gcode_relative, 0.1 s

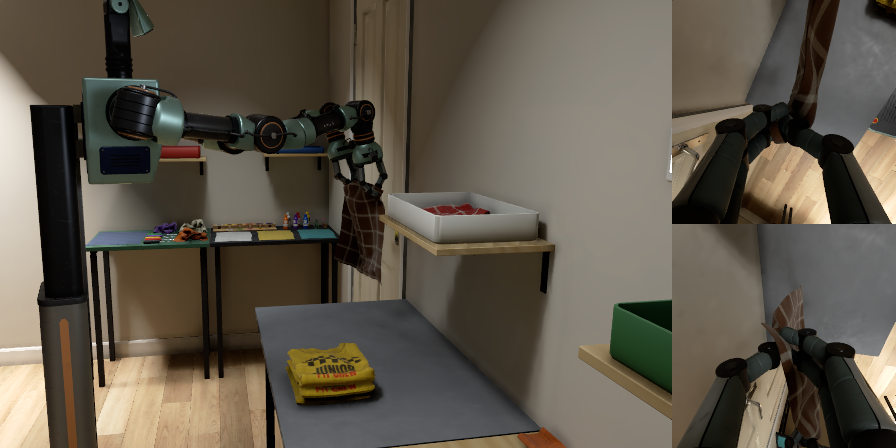R 745 -75 1194, 25 3 -97, -96 14 -24, 0, tips 0 -2 145, 12 4 146, -12 4 148. L 746 103 1193, 23 -24 -94, -96 -21 -18, 0, tips 0 0 144, 12 -3 147, -12 -4 147. Base. Camera -34 -1642 1413, 38 91 -18, 92 -38 1

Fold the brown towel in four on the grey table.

T1 G91 G1 X0.0 Y0.1 Z-9.3
T2 G91 G1 X0.0 Y0.1 Z-9.3
